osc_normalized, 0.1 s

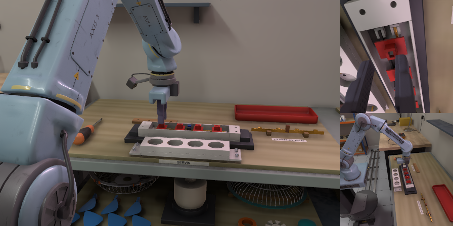R 586 -82 78, -1 0 -100, 100 0 -1, 27. Base. Camera -241 -236 367, 94 15 -32, 16 -99 -1

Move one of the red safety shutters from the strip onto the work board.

[0.003, 0.002, 0.002, 0.000, 0.000, 0.000, 0.44, 0.000, 0.000, 0.000]
